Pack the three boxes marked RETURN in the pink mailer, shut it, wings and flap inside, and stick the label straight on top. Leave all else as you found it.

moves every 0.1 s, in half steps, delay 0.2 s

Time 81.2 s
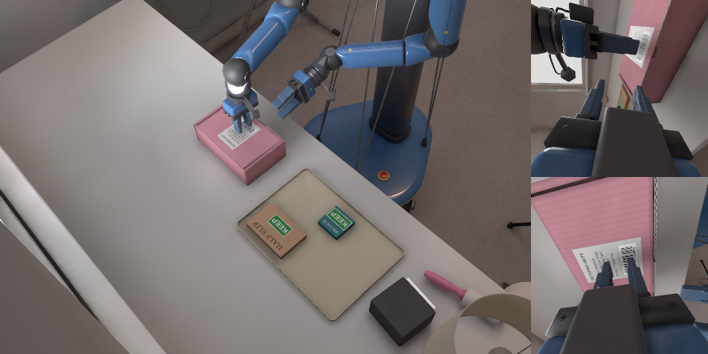C557 R455836517496600496575506566028e497781590 L482828521428526436520597517050e602794551

R465440522491500511500
R479466511494500506500
R492490504
R500500500
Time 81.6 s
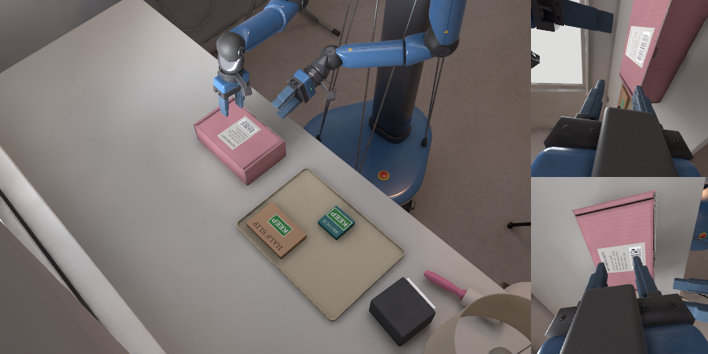C557 R447821522488599488574517565060e497783594 L482828521428526436520597517050e602794551

hold
hold
hold
hold
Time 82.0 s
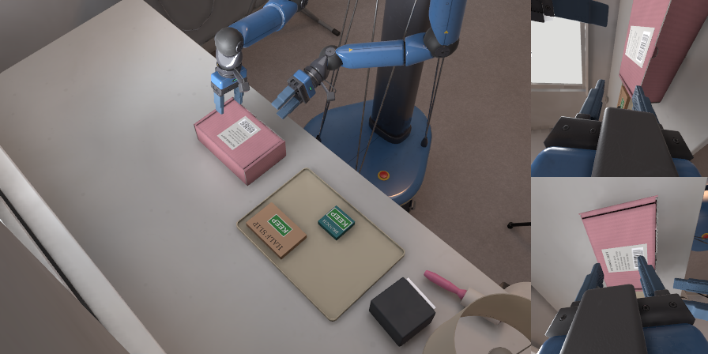C557 R447821522487599488574517565060e497783594 L482828521428526436520597517050e602794551

hold
hold
hold
hold
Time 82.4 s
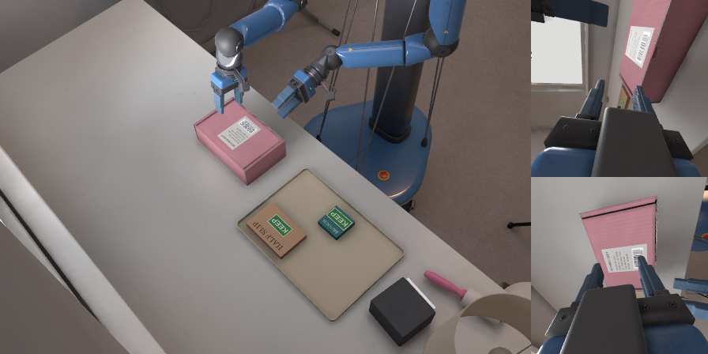C557 R447821522487599488574517565060e497783594 L482828521428526436520597517050e602794551

hold
hold
hold
hold
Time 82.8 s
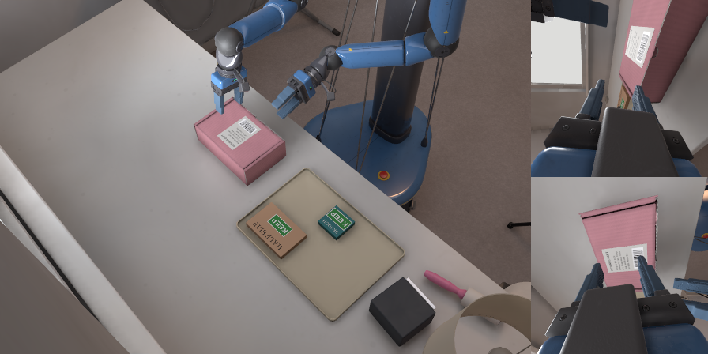C557 R447821522487599488574517565060e497783594 L482828521428526436520597517050e602794551

done
